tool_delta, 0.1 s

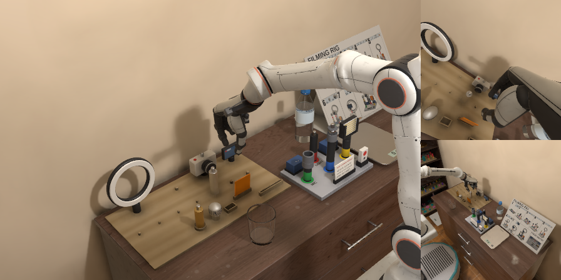R 4 882 1291, 1 100 0, -59 1 80, 20, tips 22 37 176, 22 96 178, 9 62 105, -14 57 93, -30 56 84. Base. Camera 1862, -4 55 83, 100 7 0

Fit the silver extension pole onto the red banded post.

R541519520499501496504t499496501i499503501m500500500r500500500l500500500
